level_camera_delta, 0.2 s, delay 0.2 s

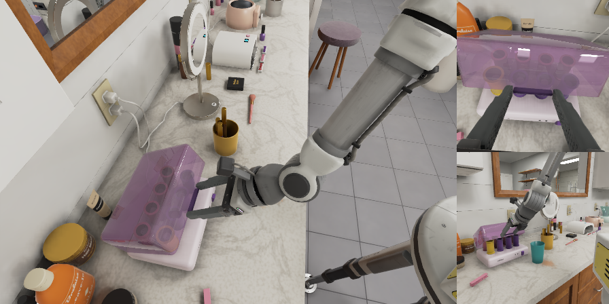R -62 478 238, -74 65 16, 21 0 98, 60. Camera 1484, 1 79 61, 100 -1 0

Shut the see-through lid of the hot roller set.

R520558495501500506497
